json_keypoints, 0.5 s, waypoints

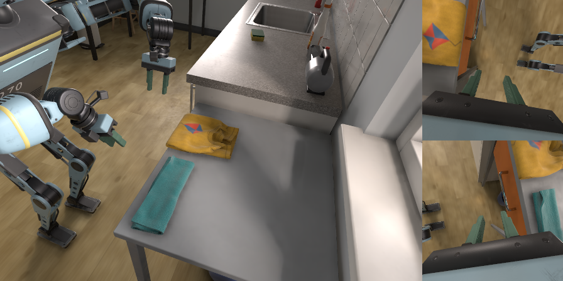R 506 -72 858, 32 36 -88, 94 -1 34, 36. L 519 191 910, 0 -26 -97, -100 0 0, 49. Base. Camera 931 -570 1437, -17 72 -67, 95 30 8
{"right": {"points": [468.1, -115.9, 963.3, 479.8, -72.0, 848.8, 532.6, -72.4, 867.7]}, "left": {"points": [519.8, 222.2, 1025.7, 484.7, 191.0, 910.0, 553.8, 190.8, 909.7]}, "base": [0.0, 0.0, 0.000]}

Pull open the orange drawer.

{"right": {"points": [517.1, -70.2, 839.5, 566.2, -29.9, 734.3, 607.9, -30.2, 767.0]}, "left": {"points": [520.0, 221.9, 1025.8, 484.7, 190.8, 910.1, 553.8, 190.8, 909.7]}}
